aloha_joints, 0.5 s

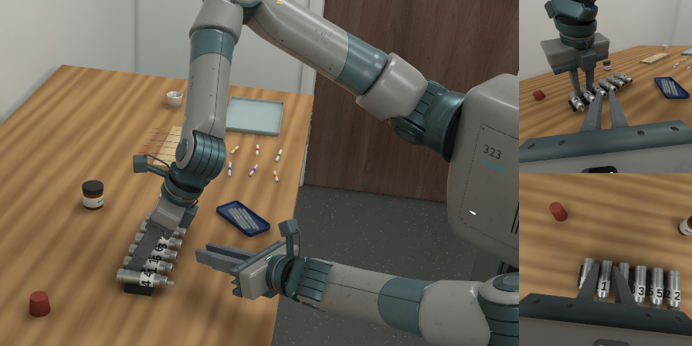R joints -43 133 20 115 79 -57 114, 586 -483 32, 25 -34 -90, -81 -58 0, 29. L joints 90 -4 -112 93 -41 -11 -48, 507 -381 65, 4 -96 -26, -100 -4 0, 16. Torso joints 561. Camera 1325 427 876, -66 -57 -48, -68 73 8
[1.572, -0.062, -1.959, 1.615, -0.707, -0.186, -0.836, 0.13, -0.753, 2.316, 0.341, 2.006, 1.370, -1.003, 1.992, 0.23, 0.561]

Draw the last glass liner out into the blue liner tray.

[1.571, -0.055, -1.961, 1.614, -0.703, -0.201, -0.836, 0.13, -0.754, 2.380, 0.392, 1.939, 1.475, -1.020, 1.937, 0.23, 0.561]
